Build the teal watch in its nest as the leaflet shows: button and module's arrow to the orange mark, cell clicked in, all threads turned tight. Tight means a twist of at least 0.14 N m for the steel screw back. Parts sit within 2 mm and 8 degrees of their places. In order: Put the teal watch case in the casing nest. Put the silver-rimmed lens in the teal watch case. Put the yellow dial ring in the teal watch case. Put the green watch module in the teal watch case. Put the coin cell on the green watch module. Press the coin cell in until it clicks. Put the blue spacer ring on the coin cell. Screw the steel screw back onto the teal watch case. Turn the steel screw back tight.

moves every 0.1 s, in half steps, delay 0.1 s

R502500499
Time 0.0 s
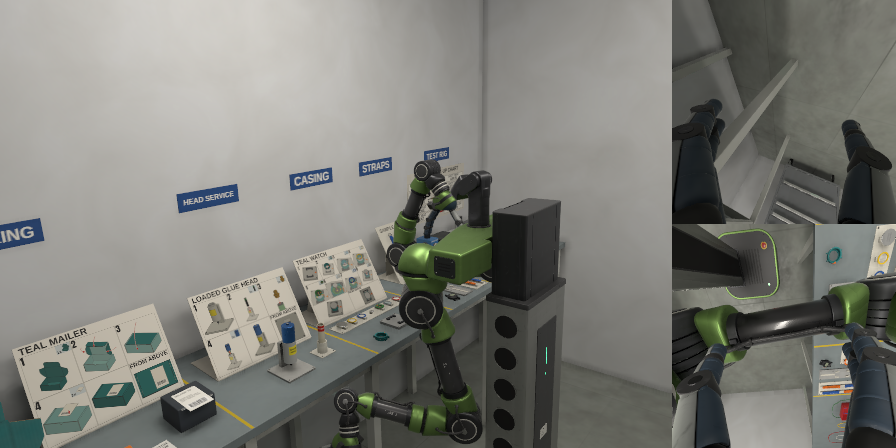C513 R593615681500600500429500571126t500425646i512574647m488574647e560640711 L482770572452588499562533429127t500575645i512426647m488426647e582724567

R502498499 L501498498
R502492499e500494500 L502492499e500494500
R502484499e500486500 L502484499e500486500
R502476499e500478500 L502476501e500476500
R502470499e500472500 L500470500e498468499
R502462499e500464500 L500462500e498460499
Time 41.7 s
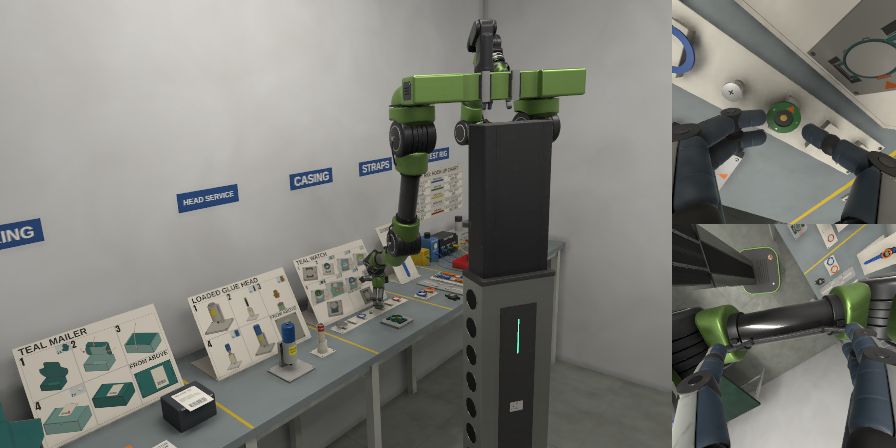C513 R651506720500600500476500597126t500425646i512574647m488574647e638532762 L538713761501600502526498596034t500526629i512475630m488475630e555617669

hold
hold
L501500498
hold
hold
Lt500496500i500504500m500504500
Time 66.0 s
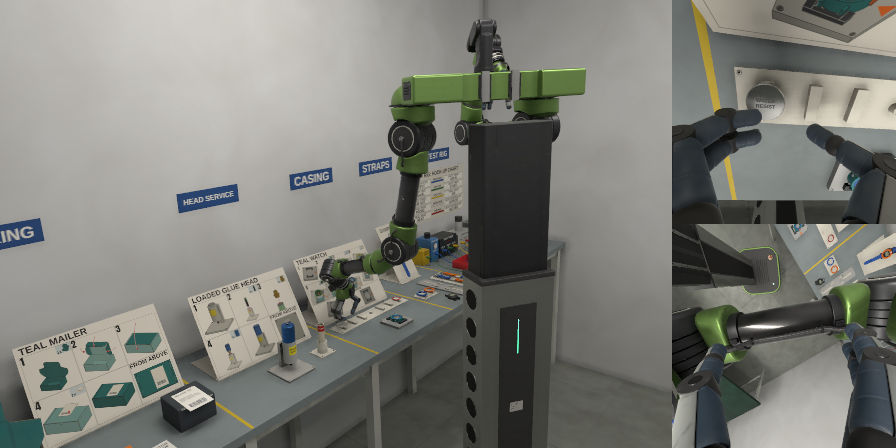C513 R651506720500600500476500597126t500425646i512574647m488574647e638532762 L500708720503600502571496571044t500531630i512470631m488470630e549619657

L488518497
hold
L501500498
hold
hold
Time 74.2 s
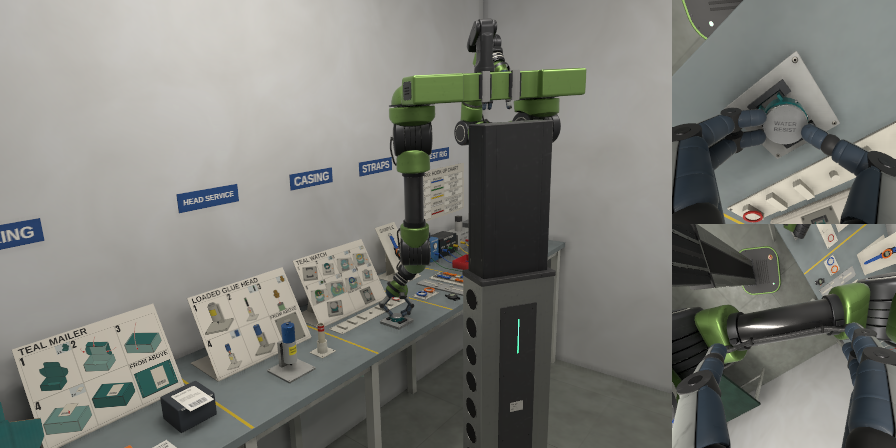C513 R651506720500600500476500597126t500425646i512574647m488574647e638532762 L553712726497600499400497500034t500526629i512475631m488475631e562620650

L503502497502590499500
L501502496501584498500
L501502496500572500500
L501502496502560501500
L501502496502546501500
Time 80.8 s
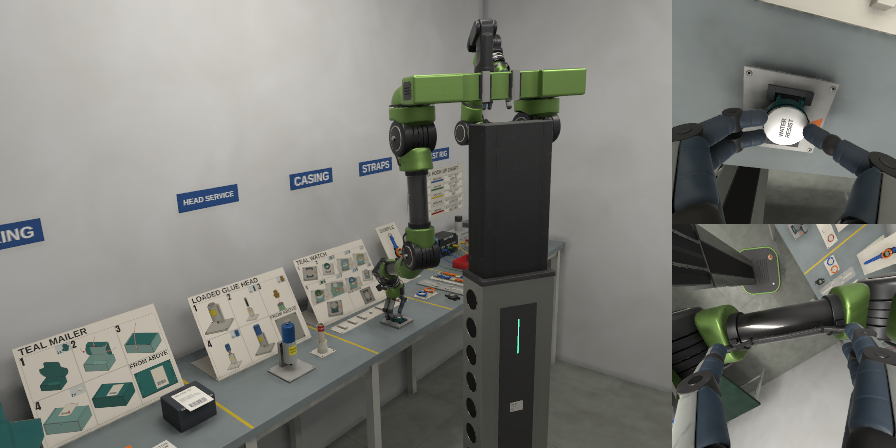C513 R651506720500600500476500597126t500425646i512574647m488574647e638532762 L552712726501600501563498578035t500527629i512476630m488475630e565620637

L501500498500502500500t500494498i500504499m500504499
L501500498500508500500t500494498
L501500498500514500500t500493498i500505498m500506498
L501500498500528500500i500506498
L501500498500540500500
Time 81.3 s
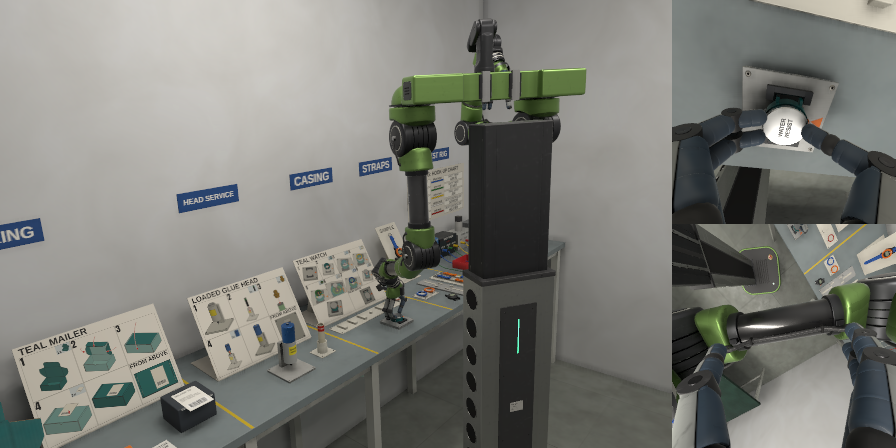C513 R651506720500600500476500597126t500425646i512574647m488574647e638532762 L552712726502600501565498576034t500526629i512475631m488474631e565620638

L500500500500556500500
L500500500499568502500
L500500500500578500500
L500500500500586500500
L500500500500590500500
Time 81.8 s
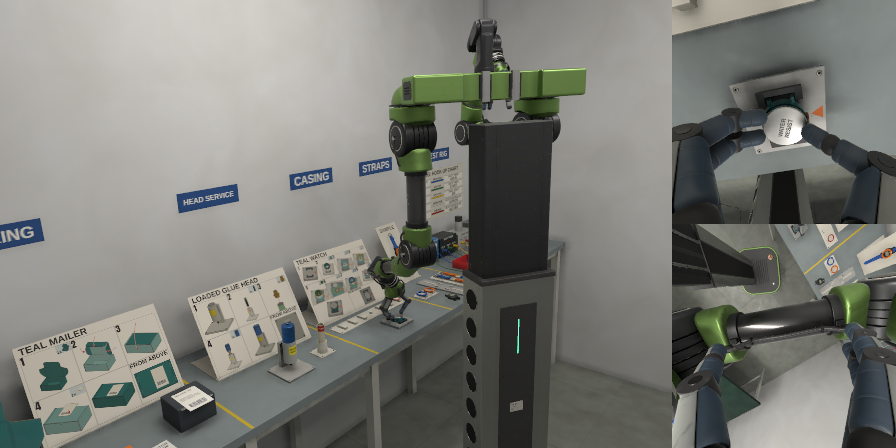C513 R651506720500600500476500597126t500425646i512574647m488574647e638532762 L552712726501600501590498544034t500526629i512476631m488475631e563620644

L500500500500590500500
L500500500500590500500t500492497
L500500500500590500500
L500500500500592500500
L500500500498592501500
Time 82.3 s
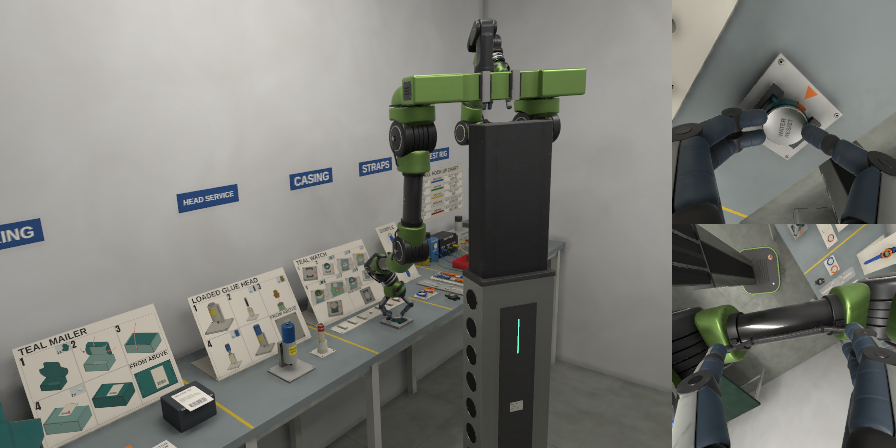C513 R651506720500600500476500597126t500425646i512574647m488574647e638532762 L552712726502600500598498479034t500526629i512476631m488475631e559620655

L500500500498592501500
L500500500499590502500
L500500500500590500500
L500500500500590500500
L500500500500590500500
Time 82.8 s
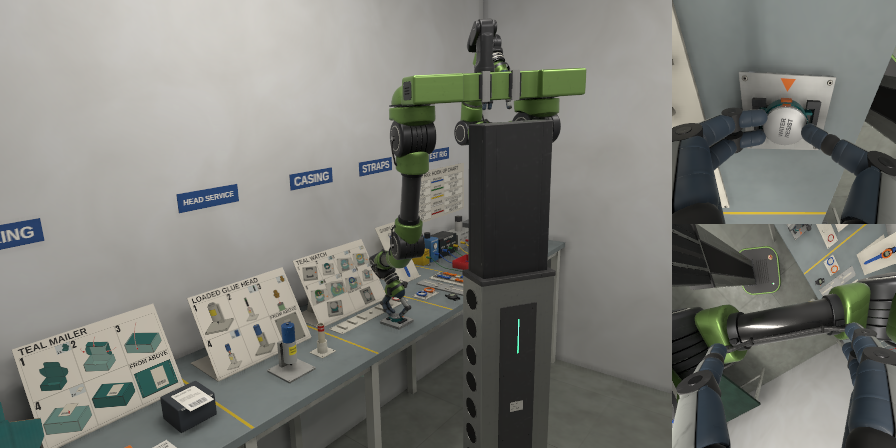C513 R651506720500600500476500597126t500425646i512574647m488574647e638532762 L552712727501600499564498423034t500526629i512476631m488475631e558618665

L500500500500590500500
L500500500502590501500
L500500500502592501500
L500500500502592501500
L500500500502592501500
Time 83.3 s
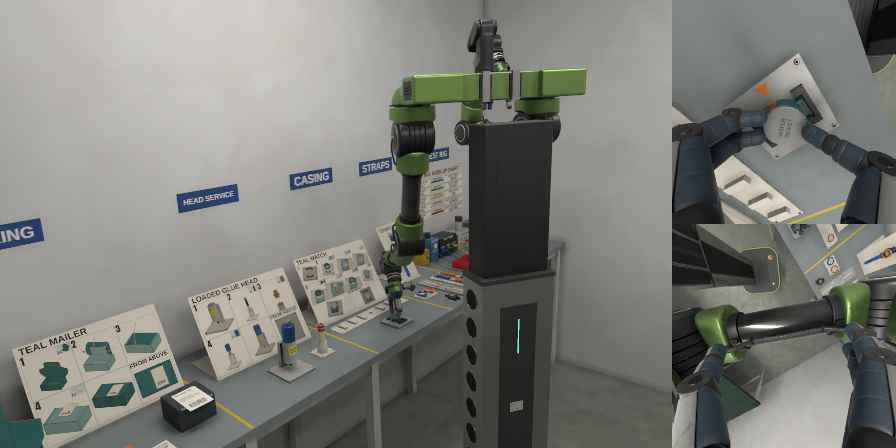C513 R651506720500600500476500597126t500425646i512574647m488574647e638532762 L553712726501600498503498400034t500526629i512476631m488475631e560618668

L500500500502590501500
L500500500502590501500
L500500500502592501500
L500502500502592501500
L500502500502592501500
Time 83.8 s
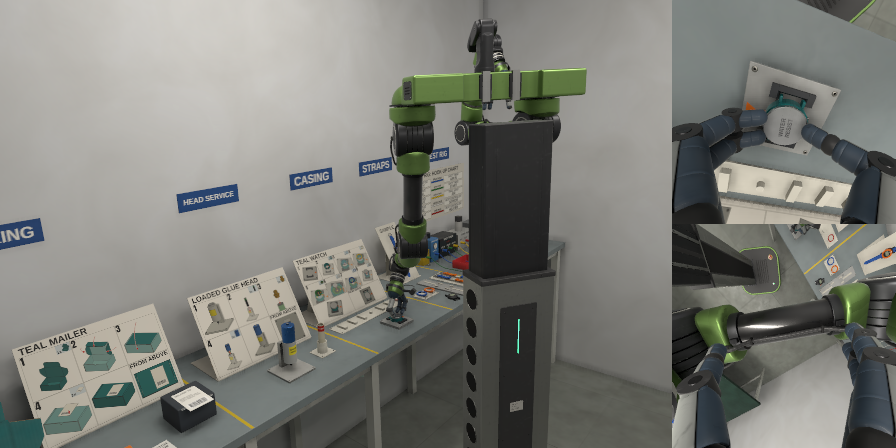C513 R651506720500600500476500597126t500425646i512574647m488574647e638532762 L553712726499600498440498420034t500526629i512476631m488475631e562619664

L500502500502592501500
L500502500502592501500
L500502500502590499500
L500502500502590499500
L500502500502590499500
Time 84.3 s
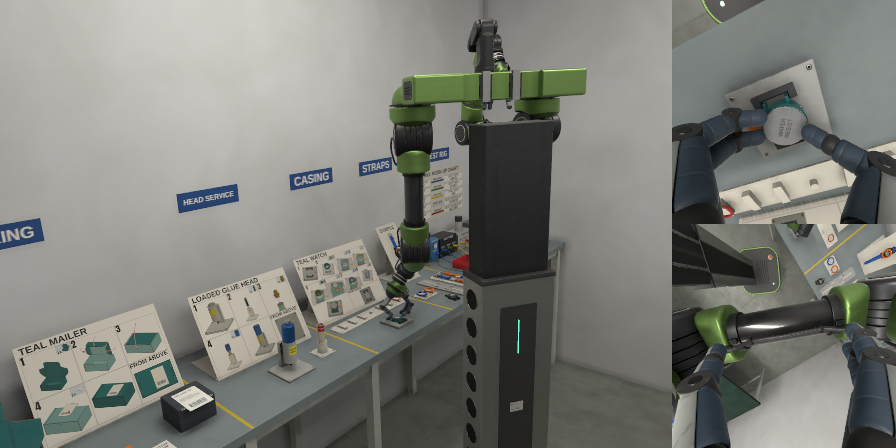C513 R651506719500600500476500597126t500425646i512574647m488574647e638532762 L553712726498600498403498475034t500526629i512476631m488475631e562620653

L500502500502592499500
L500502500502592499500
L500502500502588499500
L500502500502582499500
L500502500502572499500
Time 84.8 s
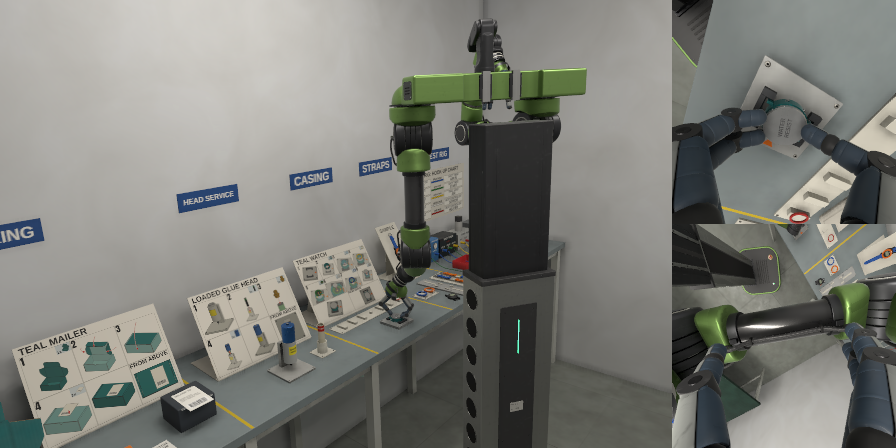C513 R651506719500600500476500597126t500425646i512574647m488574647e638532762 L553712726498600499408498539034t500525629i512475631m488474631e561620641

L502502501502560499500i500507497m500507498
L502502499502544499500
L502500499502532499500
L501500498
L501500498501510498500
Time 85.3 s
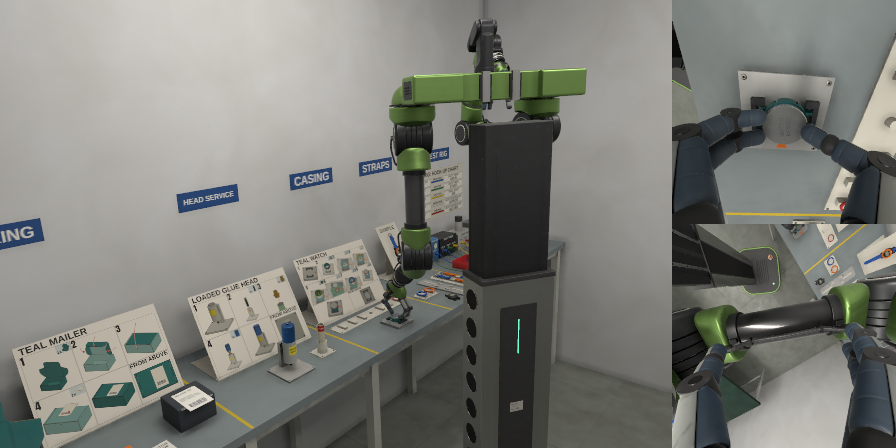C513 R651506720500600500476500597126t500425646i512574647m488574647e638532762 L553712726498600501431498573034t500525628i512475631m488474631e561620635

hold
hold
hold
L501502498501496498500
L501502498501492498500
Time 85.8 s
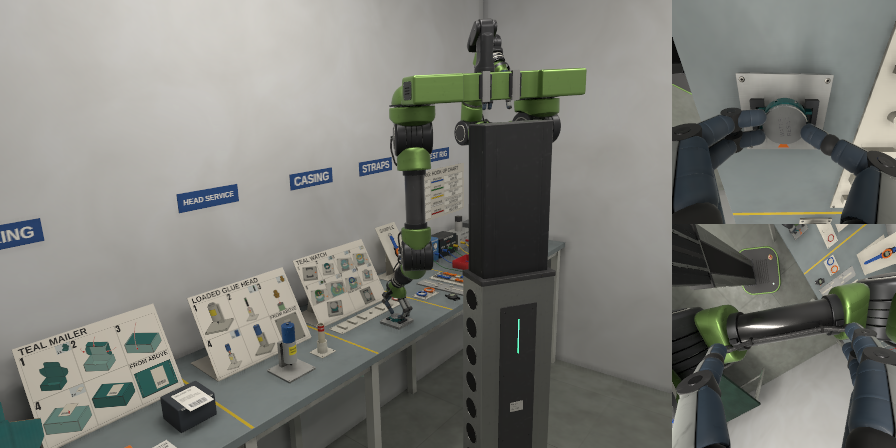C513 R651506720500600500476500597126t500425646i512574647m488574647e638532762 L553712726498600501434498575034t500525628i512475631m488474631e561619634

L501502498500492500500
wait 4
Lt500497499i500504498m500504498
Lt500499500i500501500m500501500
Lt500502500i500498500m500498500
Lt500503500i500497500m500497500
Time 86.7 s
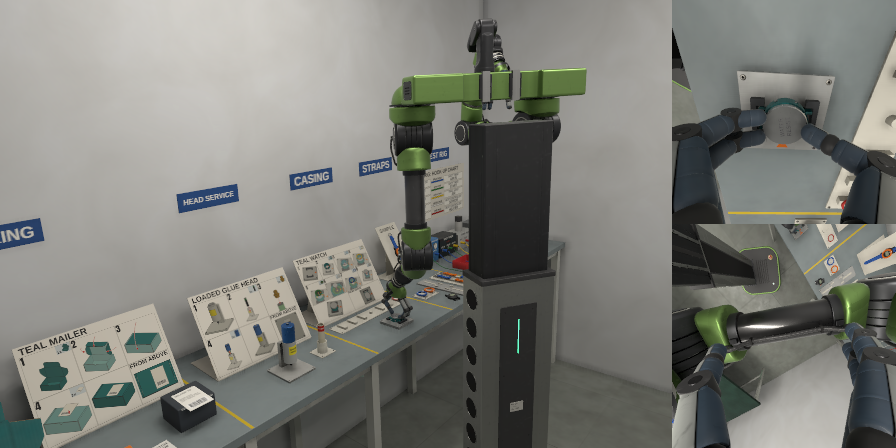C513 R651506720500600500476500597126t500425646i512574647m488574647e638532762 L553712726498600501431498572034t500525628i512475631m488474631e561619634

Lt500505500i500495500m500495500
L501500498t500508502i500493501m500494501
Lt500508503m500495501
Lt500505502
Lt500501501
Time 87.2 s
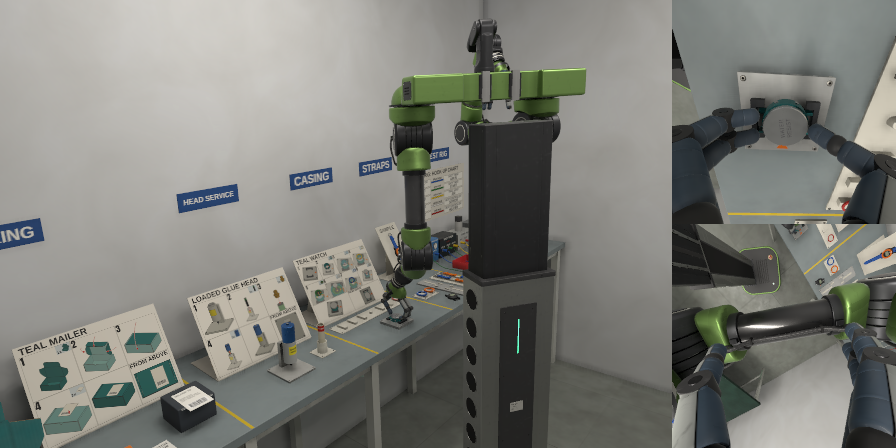C513 R651506720500600500476500597126t500425646i512574647m488574647e638532762 L553712726498600501431498572049t500534630i512468632m488468632e561620634

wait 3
L501492498
L501478498
L501464498
L501448498
L501434496
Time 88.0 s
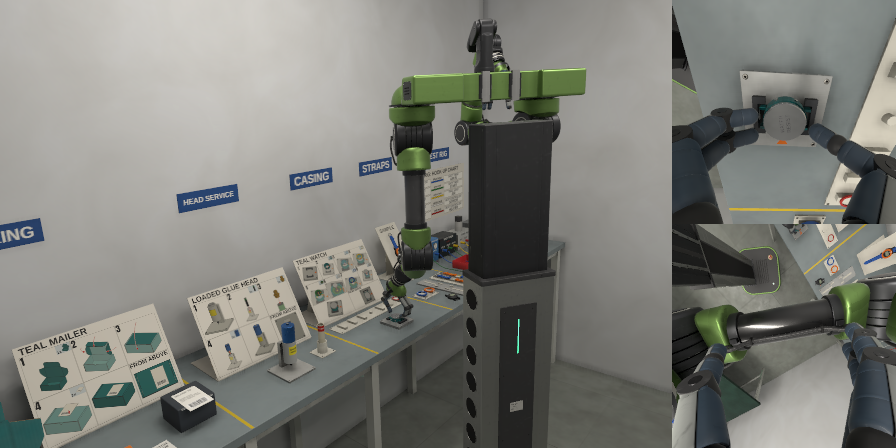C513 R651506720500600500476500597126t500425646i512574647m488574647e638532762 L553709726498600501431498572050t500534631i512467632m488467632e561619633

L501414498
L502410499
L501422498
L502446499
L500470500
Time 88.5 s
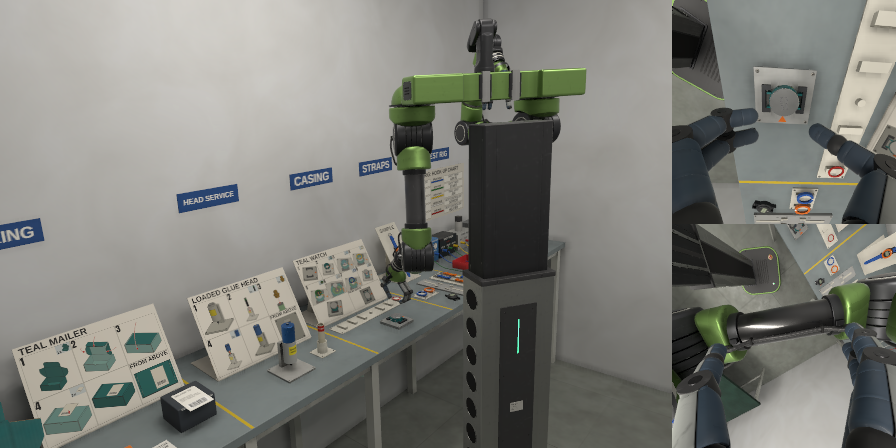C513 R651506720500600500476500597126t500425646i512574647m488574647e638532762 L553693726498600501431498572050t500534631i512467632m488467632e560618628

hold
L501496498
hold
hold
hold
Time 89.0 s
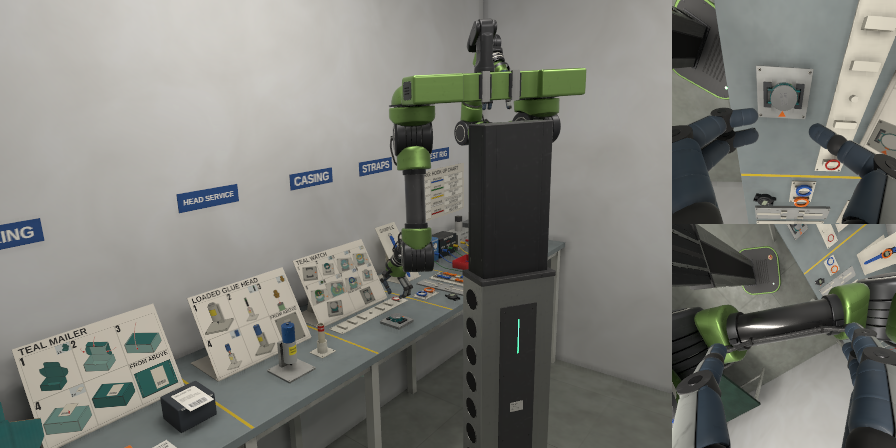C513 R651506720500600500476500597126t500425646i512574647m488574647e638532762 L553690726498600501431498572050t500534631i512467632m488467632e560618627

hold
hold
hold
hold
hold
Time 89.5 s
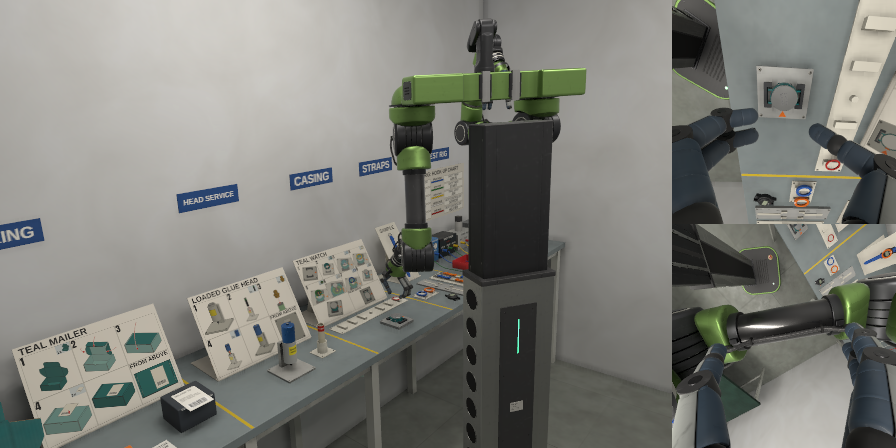C513 R651506720500600500476500597126t500425646i512574647m488574647e638532762 L553690726498600501431498572050t500534631i512467632m488467632e560618627

done
